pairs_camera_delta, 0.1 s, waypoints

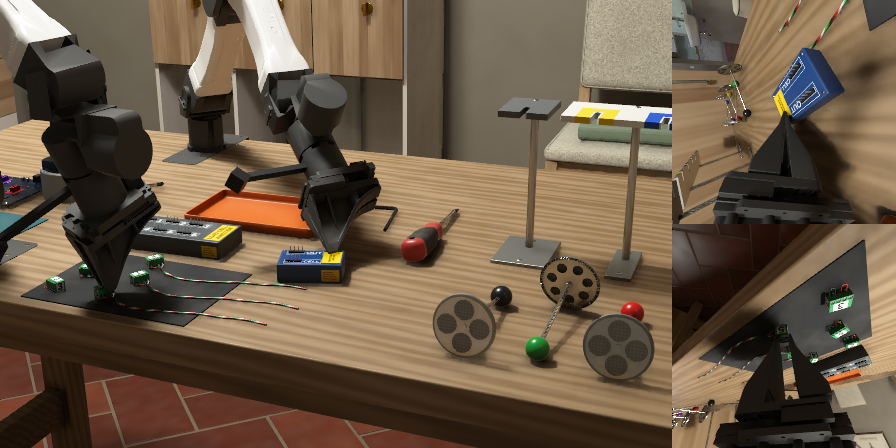R -275 68 1201, 27 76 59, -65 -30 69, 13. L -8 27 1261, 38 76 -52, -20 62 76, 0. Camera 487, -2 -94 -34

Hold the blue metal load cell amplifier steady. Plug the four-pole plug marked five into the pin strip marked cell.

R: position x=-1 y=-7 z=-1 rotation rx=+0.2 ry=+0.4 rz=+0.5 grip=-4 | L: position x=+0 y=+0 z=+0 grip=+1
